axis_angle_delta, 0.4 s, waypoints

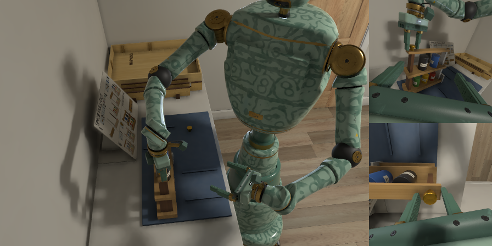R 540 -182 309, 0 0 -100, 61 80 0, 45. L 455 20 330, 0 -99 -11, -100 0 -1, 110. Base. Camera 1071 305 1250, -58 -41 -70, -55 84 -3

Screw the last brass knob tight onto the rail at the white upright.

right position: -0.5 0.6 2.7; rotation: -0.23 -0.91 0.34 0.5
left position: 0.0 0.0 0.0; rotation: -0.42 -0.32 0.85 0.3
base: 0.0 0.0 0.0
